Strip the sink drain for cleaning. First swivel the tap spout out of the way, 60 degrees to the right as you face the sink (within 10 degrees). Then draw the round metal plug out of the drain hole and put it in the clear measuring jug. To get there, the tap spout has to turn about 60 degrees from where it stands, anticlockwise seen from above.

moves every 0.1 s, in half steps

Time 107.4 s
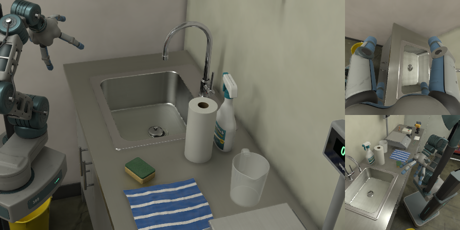C535 R401711653517573566597499477161t500407658i593500658m500593658r407500658e377704552

Rt500501500i499500500m500499500r501500500
R511498503t500512500i488500500m500488500r512500500
R530498510500502497500
R555496518497504494500t500511499i489500499m500489499r511500499
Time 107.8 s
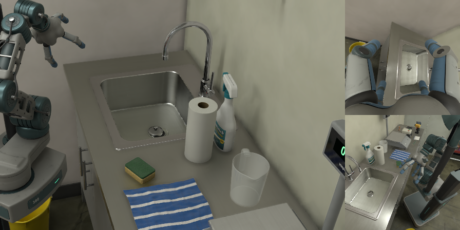C535 R406710654519573566597497476146t500418658i583500658m500583658r417500658e378703553

R575494523496504493500t500511499i490500499m500490499r510500499
R592492529497506492500t500511500i489500500m500489500r511500500
R602492530497506489500t500513500i488500500m500488500r512500500
R602492530496506487500t500513500i488500500m500488500r512500500
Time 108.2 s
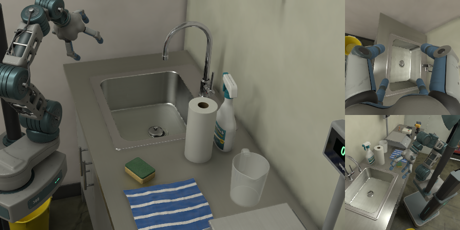C535 R426709660526574562596490472119t500432657i570500658m500570658r430500658e386694559

R602492533497508489500t500511500i488500500m500488500r512500500
R604494534497508489500t500505500i495500500m500495500r505500500
R604494534497508486500t500503500i495500500m500495500r505500500
R602494533497508486500t500503500i496500500m500496500r504500500
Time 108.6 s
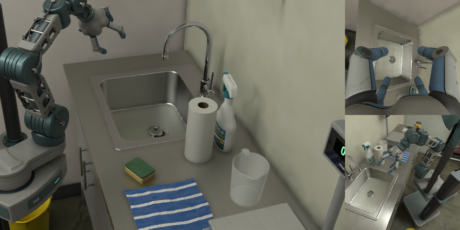C535 R448707668535574558593481468103t500440657i562500658m500562658r438500658e393687569

R602494533497508486500t500509499i487500499m500487499r513500499
R604492532498508487500t500503500i495500500m500495500r505500500
R604490532497506489500t500497500i501500500m500501500r499500500
R605490530497506489500
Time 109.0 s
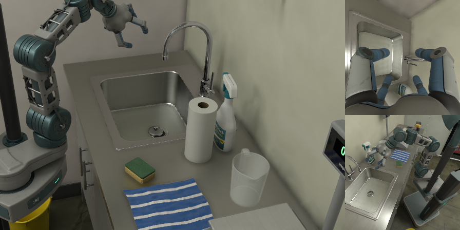C535 R470706675544572554589473464095t500442657i557500657m500557657r443500657e401683583

R604490532498506490500
R601492532500506492500t500499500
R596496533500504492500
R579504530
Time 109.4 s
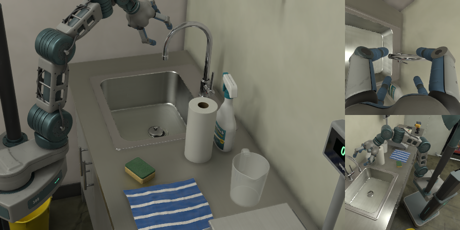C535 R492705682549571551587467462100t500440657i559500657m500559657r441500657e414684596

R558512526501502496500
R534512517
hold
hold
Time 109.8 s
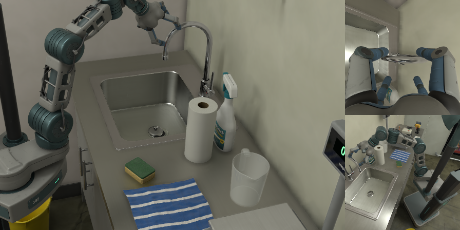C535 R498707685550570551586467461100t500440657i559500657m500559657r441500657e420686601

hold
hold
hold
R509510508t500507500i493500500m500493500r507500500
R520520517t500512500i488500500m500488500r512500500
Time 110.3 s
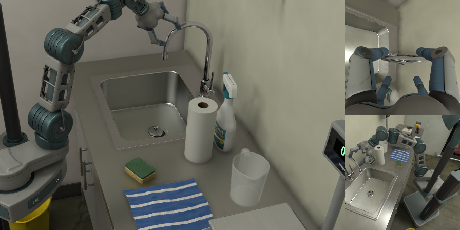C535 R498707685550570551586466461098t500442657i558500657m500558657r442500657e420686602

R527530524499500499500t500512500i488500500m500488500r512500500
R529532525t500512500i488500500m500488500r512500500
R524528524t500512500i488500500m500488500r512500500
R521524515t500512500i488500500m500488500r512500500
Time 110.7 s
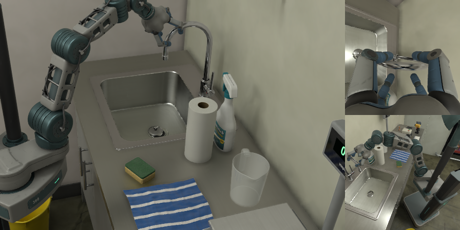C535 R504714690551570551586466461067t500458657i543500658m500543658r457500658e424689607

R517514497497498497500t500511500i488500500m500488500r512500500
R513504479493494493500t500507498i488500497m500488497r512500497
R517498460490490487500t500504500i496500500m500496500r504500500
R528498446484488485500t500508497i488500495m500488495r512500495
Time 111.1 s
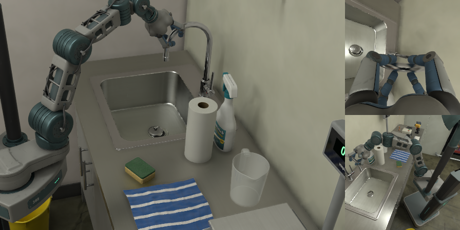C535 R507716687552569550585460467045t500467657i531500656m500531656r469500656e425689605

R538500439480486483500t500515494i479500491m500480491r520500491
R543500442480484483500t500516493i476500489m500477489r523500489
R548500446480484483500t500510496i484500493m500485493r515500494
R553498449479486482500t500507498i488500495m500487494r512500495
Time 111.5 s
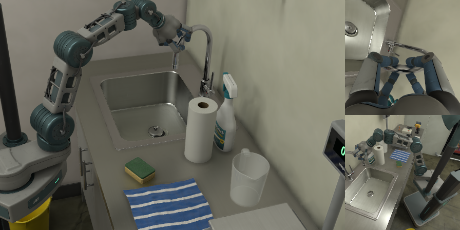C535 R516716675555570546582445484032t500474654i524500654m500525654r475500654e427688600

R558498453477486483500t500505499i491500497m500489496r511500496
R562498457479486485500t500503500i494500498m500491496r509500496
R563496461481488485500t500501500i497500499m500493497r507500496
R560496467481490485500t500499500i501500500m500497498r504500497
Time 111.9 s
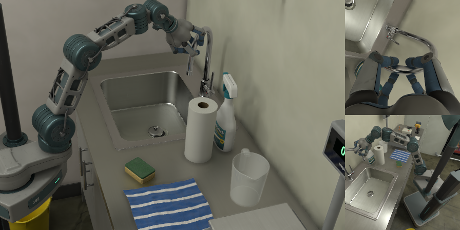C535 R529716667558570541576435502032t500474655i523500654m500525655r474500655e435691600

R552496475486492489500t500497501i504500502m499500500r501500499
R539496483490494493500t500497502i505500502m499502501r500500499
R523498488494496494500t500499501i502500501m499500500r503500499
Rt500502499i498500499m499499499r504500498
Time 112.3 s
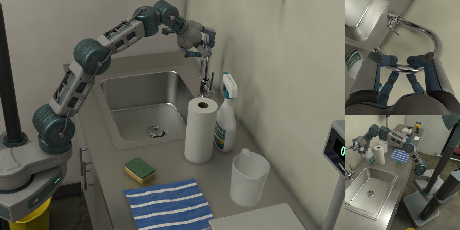C535 R538716664560570539572431512036t500470656i528500656m500526655r473500655e441695601

R500498497t500502499m500499499r503500499
R500498497500502500500r502500500
Rr503500499
Rt500503499i496500498m500497499r504500498
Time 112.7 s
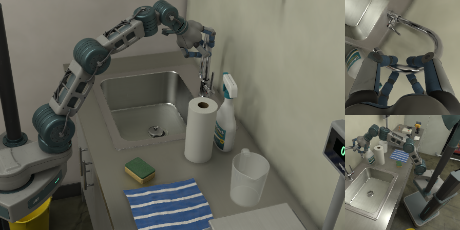C535 R538716664561570538571431512036t500471656i527500655m500525654r474500655e441695602

R499496496t500502499i497500498m500498499r503500498
R489488492t500501500i499500500m500499500r501500500
R476480485501502501500t500499500i502500500m500502500r499500500
R450478476504504504500t500496500i503500500m500503500r496500500
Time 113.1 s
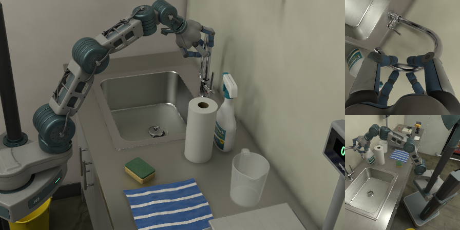C535 R536715662561570538572431511037t500471656i529500656m500527655r474500655e439693600

R428486474507506507500t500494500i504500499m500504499r494500500
R416518480510510513500t500493501i508500501m500509501r491500502
R418548489513514515500t500494501i508500502m500509502r491500502e423472470
R428572499514518520500i507500502m500508502r493500502
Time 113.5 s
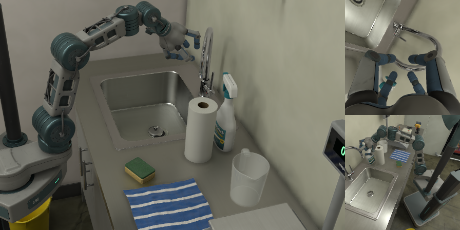C535 R520717658559571539577436501052t500463657i535500656m500534655r465500656e424685592

R438586509516520521500m500505502
R452594515516520521500t500499501
R459596519514522522500m500502501r498500501
R465596527514522522500t500499500
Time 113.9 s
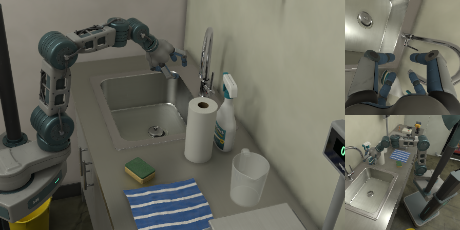C535 R508737661553575539584450481059t500461658i539500657m500539657r462500657e417684591

R471596530514522522500r499500500
R473598530514522522500
R475596531516520521500
R475596534514520520500i501500500
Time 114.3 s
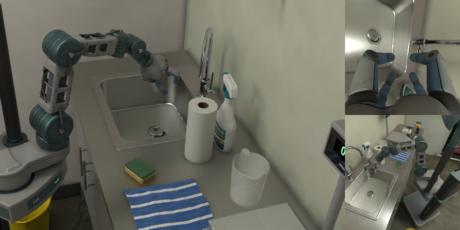C535 R502758668547579540586467462060t500461657i539500657m500539657r461500657e420685596

R475596534514522520500
R472596534512520520500
R472594531512520520500
R471594530511518517500
